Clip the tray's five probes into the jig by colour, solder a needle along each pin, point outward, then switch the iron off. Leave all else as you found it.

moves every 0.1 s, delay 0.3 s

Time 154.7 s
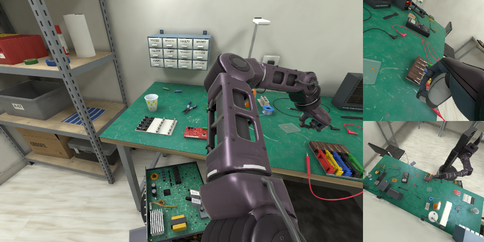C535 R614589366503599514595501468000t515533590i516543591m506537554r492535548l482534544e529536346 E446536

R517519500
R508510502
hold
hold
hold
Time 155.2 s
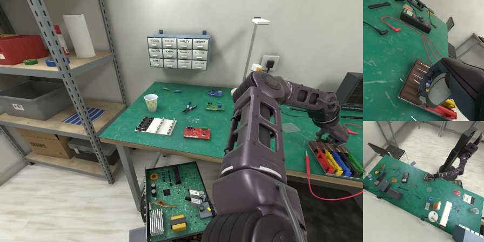C535 R628601363503599514594502466000t515533590i516543591m506537554r492535548l482534544e541543344 E446536

hold
R501504504501499499500
R501505505503497499500
R500505505504496498500
R500505505504496498500
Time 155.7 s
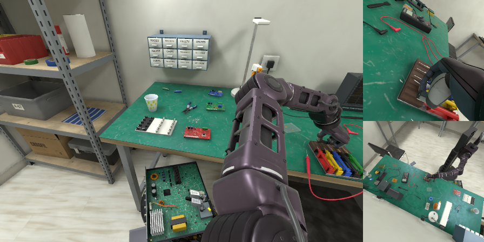C535 R629601363504599514594501466000t515533590i516543591m506537554r492535548l482534544e542543344 E446536

R500506505503496498500
R500507506502497499500
R500507505502498499500
R500507505
R500506505
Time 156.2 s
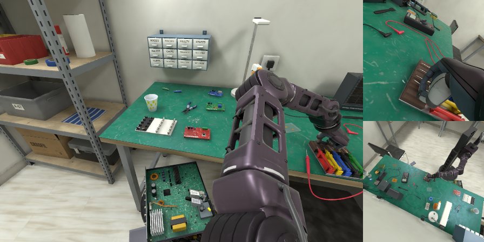C535 R629603364506598521596500473000t515533590i516543591m506537554r492535548l482534544e542541344 E446536

hold
hold
hold
Rt500502499i500498499
Rt500499500i500499500
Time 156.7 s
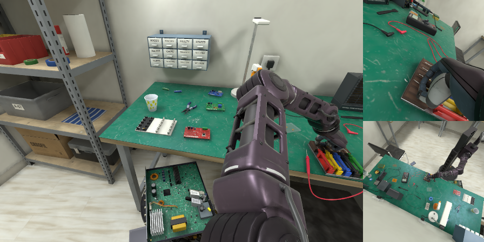C535 R629605364506597522597500474000t515533590i516543591m506537554r492535548l482534544e542541344 E446536

Rt500498500i500502500
Rt500495500i500505500
Rt500494500i499509500m500500502r500500502l500500501
Rt500496500m500499505
Rt500498501m500499506r500499505l500499504
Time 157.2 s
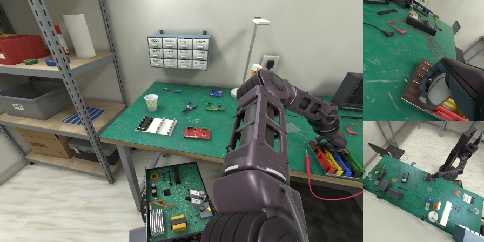C535 R629605364506597522596500474000t515532590i516543591m506537554r492535548l482534544e542541344 E446536

Rt500499501i499502501m500500505
Rm500500503r500500503l500500503
R500502504r500500502l500500501
Rm500500501l500500501
Rm500500501l500500501
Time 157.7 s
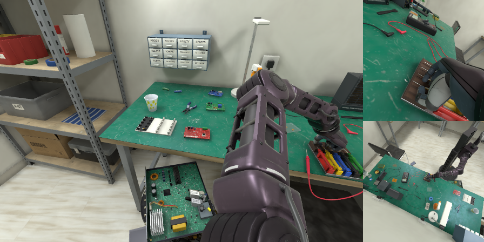C535 R629605364506597522596500474004t515528590i515551591m506536560r492534553l482533547e542541344 E446536

Rr500499501
R500501504t500499501l501499502
R500495504i500501500l501499501
R499487504t500499500
R496478505t500500499
R490471505e493473495
R475469507i500499500e481467496
R461471510499500500500
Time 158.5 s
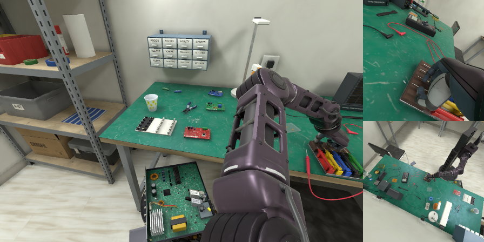C535 R629601364506597522597500474006t515526591i515553592m506536562r492533555l482533550e540538344 E446536

R452475513499498500500
R450479513498495500500
R448485513498491499500e462467489
R447492513497487499500e464465484
R447497514497484499500e467464480
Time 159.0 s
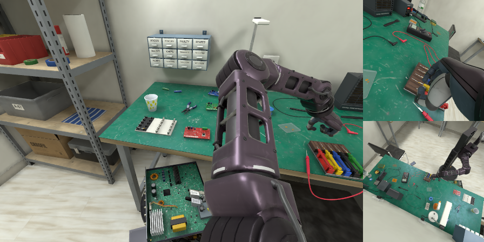C535 R613586367506597522597500476005t515526590i515552592m506536562r492533555l482533550e521528345 E446536

R446499514496482499500e469464477
R445500514496481498500e472464474
R444501515496481498500e474465472
R444501515497481498500e477467471
R444501515497481498500
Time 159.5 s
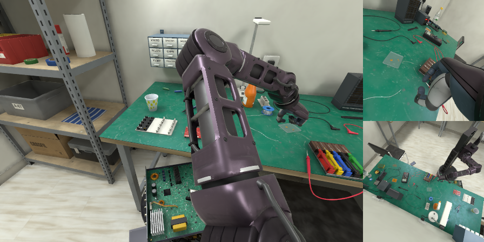C535 R589582371503598519600497498005t515526590i515552592m506536562r492533555l482533550e505520340 E446536

R445500514496481498500
R445500514496481499500
R444501514496480499500
R444501514497480499500
R444501514497481498500e485477469
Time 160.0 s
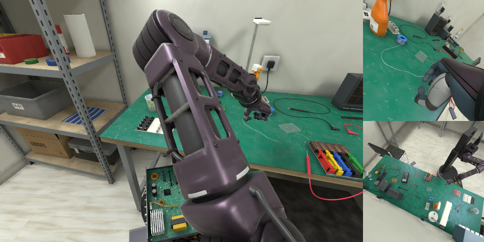C535 R558582377502599513594493534005t515526590i515552592m506536562r492533555l482533550e486513329 E446536

R444501514496481498500
R443500514496481499500
R444501514496481499500
R444501514497481499500
R444502514497481498500e490487474
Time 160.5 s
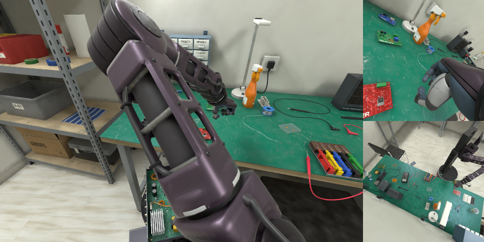C535 R530582383502600507576493564005t515526590i515552592m506536562r492533555l482533550e475511320 E446536

R443501514497480498500e495484476
R443501514496480499500e499482479
R444503513496482499500e501483483
R445506513497483499500e502486486
R447511513498485499500e499492489
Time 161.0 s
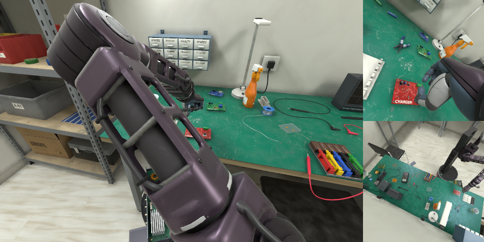C535 R501582388504600503550496587005t515526590i515552592m506536562r492533555l482533550e469512314 E446536

R449516513498488499500e494500491
R451524512498492500500e489507494
R453530511499494500500e485513494
R458534510e483516494
R462535510
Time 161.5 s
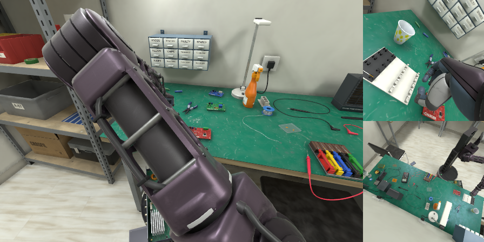C535 R475586393507600499526499597005t515526590i515552592m506536562r492533555l482533550e467517316 E446536

R470528508
R479521506
R489511505
hold
hold
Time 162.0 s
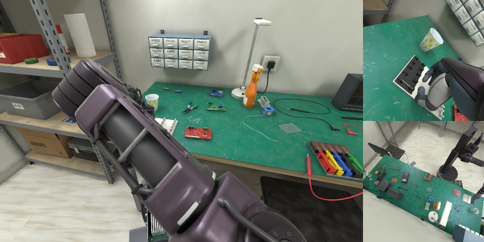C535 R456601396507600499522499597005t515526590i515552592m506536562r492533555l482533550e460532319 E446536

hold
R498508503499500501500
R498514503499500502500
R499516503
R499514503
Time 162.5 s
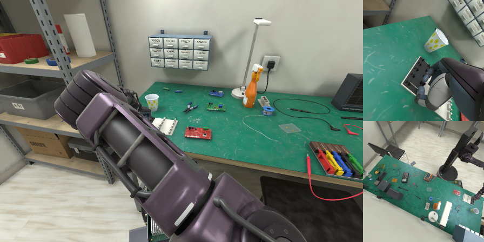C535 R455603397506600499522500597005t515526590i515552592m506536562r492533555l482533550e460533320 E446536

R498509503
hold
hold
hold
R498503503t500504501i501495500
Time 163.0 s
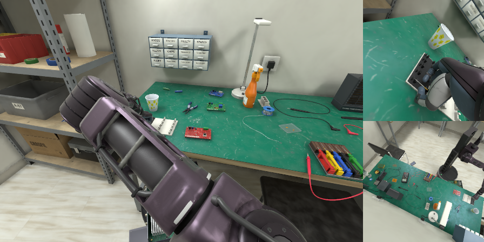C535 R455608397505600499522500597005t515526590i515552592m506536562r492533555l482533550e460536321 E446536

hold
Rt500504500i501495500
Rt500503500i500495500
Rt500503500i500495500
Rt500503500i500496499
Rt500504499
Rt500502499i500499499
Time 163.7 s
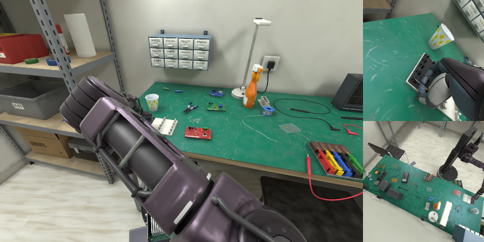C535 R455608397505600499522500597000t515531591i516545592m506536562r492533555l482533550e460536321 E446536

R498500502t500502498i500497498
R498497502t501503498i501495498m500500498r500500498l500500498
R498492503m500500497
R498486503i501496498r500500497
R501481502t500504498i501496497m500500497l501500498
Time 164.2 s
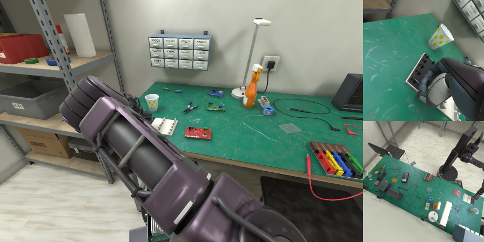C535 R455607397505600499522500597000t515534590i516542591m506536562r492533555l482533549e460535320 E446536

R507476501499499499500r500500498e505462483
R518472499m500500497r500500498l500500498e510455482
R531469496r500500498l500500498
R541471494500502500500m500500498
R546474493500505500500e514456476
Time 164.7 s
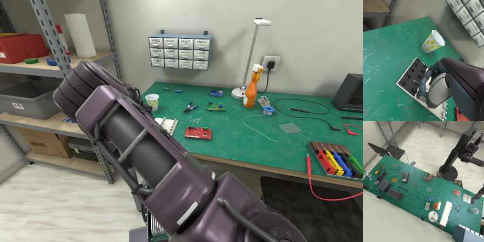C535 R458597396506600498522500598000t515533590i517542591m506536558r492533552l483533547e462529319 E446536

R549480493501509500500m500501498r499501499l500501499e512463476
R551487492501513501500e509470478
R553494492501516501500e506477481
R555499492502519501500e502484484
R556501492502521501500t501504498r500501499l500501499e499490487
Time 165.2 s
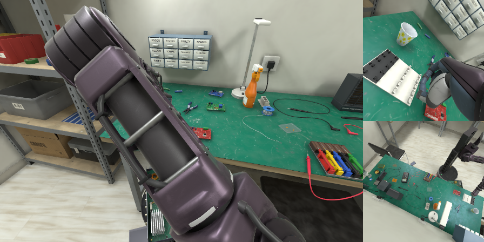C535 R483583391505600499532499595000t515533590i517542591m506537554r492534549l482534545e470511315 E446536

R556502491502522501500e498494491
R556502491502522501500
R556502491502522501500
R556502492502522501500
R556502491502522501500
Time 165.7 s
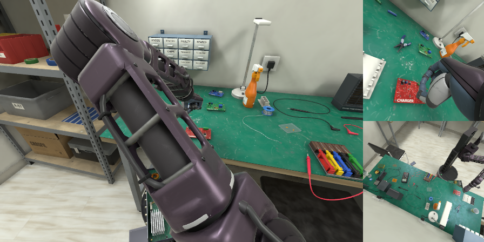C535 R512582386502600502564497577000t515533590i517542591m506537554r491535548l482535544e472512317 E446536

R556501491502521501500e519488505
R557501491502522501500e522488507
R556502492503522501500
R556502492503521500500
R556502491502521501500
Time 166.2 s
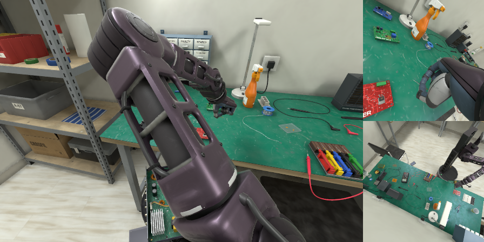C535 R538582381500600505586497551000t515533590i517542591m506537554r492535548l482535544e477513323 E446536

R556501491502521501500e531496512
R556501492502522501500e534497513
R557501492502522501500
R557502492503522501500
R556503492503521501500
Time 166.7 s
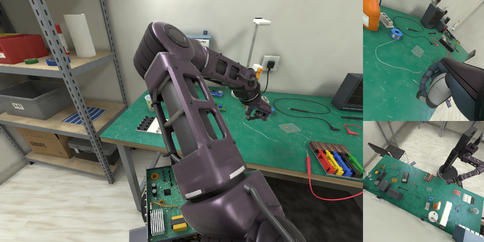C535 R570582374501599510599498511000t515533590i517542591m506537554r492535548l482535544e492519336 E446536

R554506492502519501500e545503508
R553510492502516500500e548503506
R551517493502513500500e548505504
R548523494501509500500
R545529495501506500500
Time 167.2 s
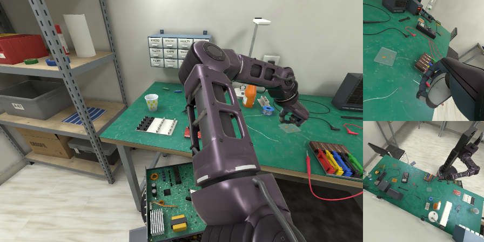C535 R595583369502599513598501478000t515533590i517542591m506537554r492535548l482535544e508526344 E446536

R541533495
R534531497
R524525499
R514516501
hold
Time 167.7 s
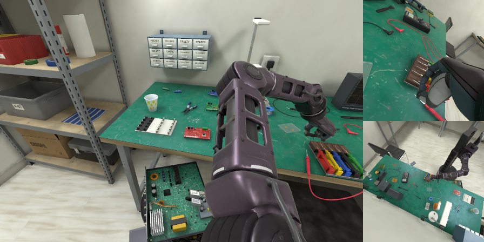C535 R620598365503599515594502466000t515533590i517542591m506537554r492535548l482535544e533539346 E446536

hold
hold
R500504503501499499500
R501506502502498499500
R501508502503498499500
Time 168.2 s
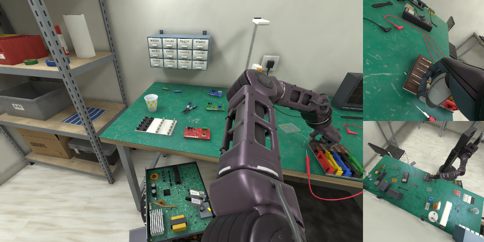C535 R623601364504599515594502466000t515533590i517542591m506537554r492535548l482535544e536541346 E446536

R500508503503499499500
R500508504502499499500
R499507504
hold
R500503504
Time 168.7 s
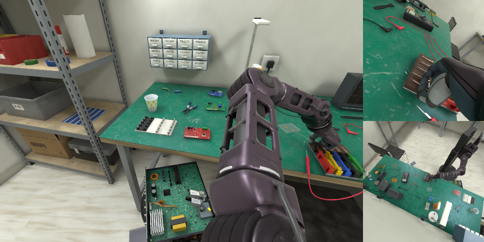C535 R624604364505598519595501468000t515533590i517542591m506537554r492535548l482535544e537540346 E446536

hold
hold
Rt502505498i500496498r500501500
Rt501502499i500498499
Rt500500499i501500500r500499500
Rt500498500i500502500r500499500
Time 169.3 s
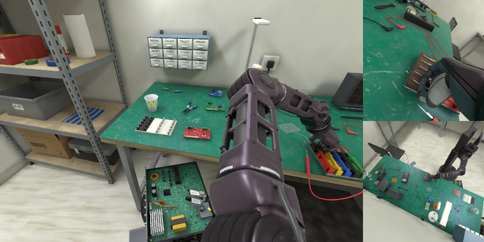C535 R623605364505598520595501469000t515533590i517542591m506537554r492535548l482535544e537541346 E446536

Rt500495500i500504500
Rt500492500i499510500m500500502r500500502l500500501
Rt500493501m500499505r500499503l500499503
Ri499506500m500500505r500499503
Rt500500501i499502500m500500505r500498503
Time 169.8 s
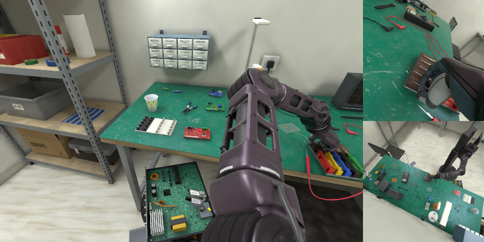C535 R624605364505598520595501469000t515531590i517545591m506537554r492535548l482535543e537541346 E446536

Rt500501500m500500504r500500502l501499503
Ri499500500r500500502
hold
Rr500500502l500500502
hold
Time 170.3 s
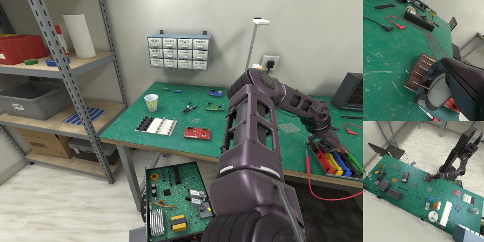C535 R624605364505598520595501469006t515526591i515552591m506537561r492533553l482533548e537541346 E446536

R500501504
R500496504r500501501
R499490504e505482494
R499486503
R500483503
R500484503
R499487504
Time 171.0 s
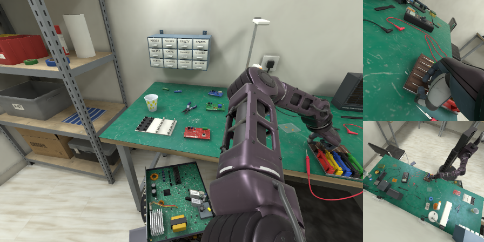C535 R623602364505598520595501469005t515526591i515552591m506537562r492534556l482533550e536539345 E446536

R499493504
R500498504
hold
hold
hold
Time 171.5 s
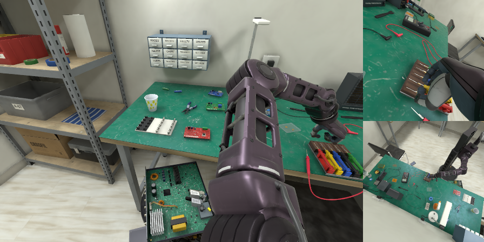C535 R623594364505598520595501469005t515526591i515552591m506537562r492534556l482533550e535535345 E446536

Rt503502501i500503502m499500501
Rt520512501i498519508m499500512r500499503l500500501
Rt535525495i501545505m497524539r498507529l499500514
Rt536539484i505558492m498568537r494543545l493518534
Rt520545474i506547484m499586513r493580527l486555530
Rt499539474i507522488m501566489r492580498l485568507
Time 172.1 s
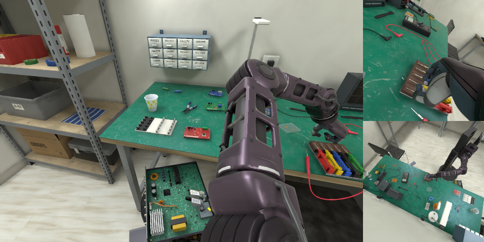C535 R623595364505598520595501469005t526532593i514563598m505536570r492533558l482533551e535535345 E446536

Rt492524482i504508493r499549481l489549491
Rt496509492i503500500l497519490
Rt498502499i500487507m500494504r502501499l499503497
Rt501498503i498466510m500473510r502483510l501493504
Rt500497504i498457503m500456506r503462512l504478507
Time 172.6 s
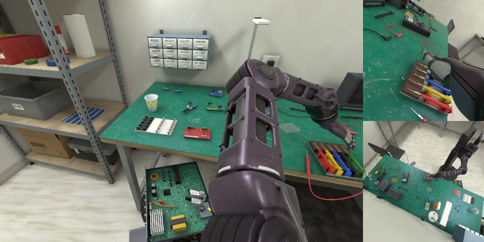C535 R623595364505598520595501469023t551585562i522618585m504624591r484620584l466599576e535536345 E446536

Rt500497504i498466495m500458497r504453503l506466503
Rt501498502i499484495m500475494r503464494l505471498
Rt503498500i500494496r501482493l503481493
Rt503498501m500496498
Rl501496498
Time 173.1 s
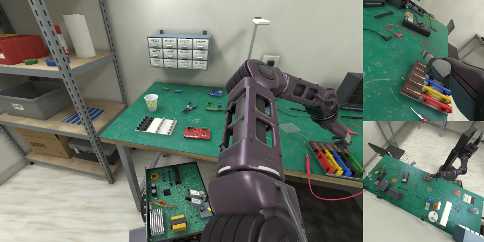C535 R623595364505598520595501469000t551583566i519571590m504577596r488576594l471570582e535535345 E446536

R499497504
R497488505
R494476507
R491464509e494475493
R488455510e493472492
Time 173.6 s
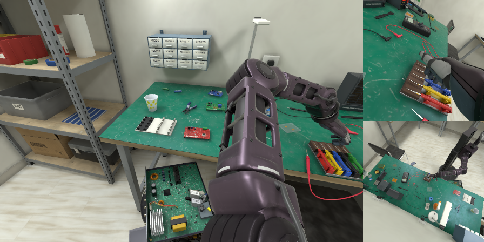C535 R623592364505598519595501469000t554580567i520568588m504571593r489566589l473558577e534535345 E446536

R488450510e493473491
R488450510499500500500e495474490
R488450511e497474489
R489451511e499475488
R490454510e502477488
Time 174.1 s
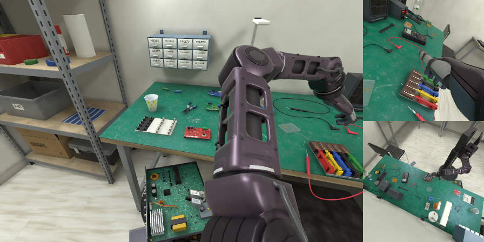C535 R618569367505598519595501469000t554580567i520568588m504571593r489566589l473557577e529527343 E446536

R491462509e503478488
R493472508e504481489
R496484506
hold
hold
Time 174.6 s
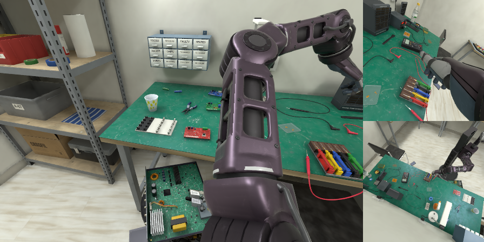C535 R613548370505598519595501469000t554580567i520568588m504571593r489566589l473557577e528520340 E446536

hold
hold
R499501503
hold
R500501504
hold
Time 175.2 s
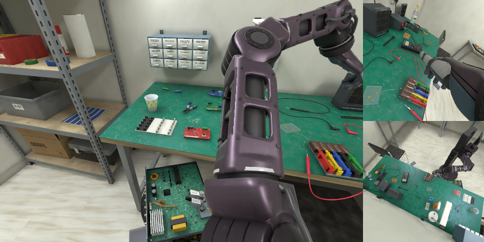C535 R612546371505598519595501469000t554580567i520568588m504571593r489566589l473557577e528520340 E446536

hold
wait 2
R500501503
R500500505501499499500
R501500507502499498500
R502500509502498498500e502496497
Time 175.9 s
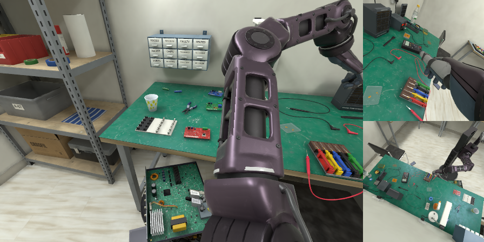C535 R612546371505598519595501469000t554580567i520568588m504571593r489566589l473557577e529520340 E446536

R503499510502498498500e503500499
R503498512503497497500e502501500
R503497513504496496500e501500500
R504496515505495495500e501502500
R504494517505495494500e502503501
